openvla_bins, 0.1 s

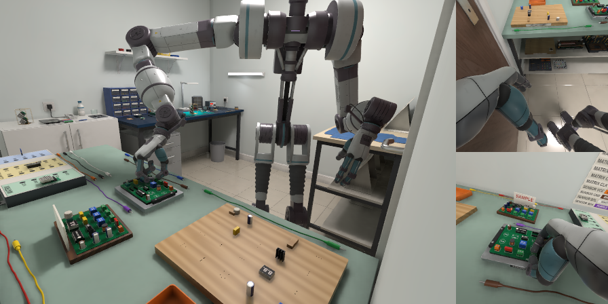R -258 104 807, 21 98 4, -75 18 -64, 0, tips 24 44 133, 27 71 136, 9 55 79. L 441 63 900, -24 70 67, 34 -59 74, 119, tips 21 14 152, 30 -130 154, 6 -130 154. Base. Camera 376, 2 -95 -31

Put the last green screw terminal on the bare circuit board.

128 128 128 128 128 128 5 128 127 128 128 129 128 128 128 128 128 128 128 128 128 128 255 128 128 128 128 128 128 128 128 128 128 128 128
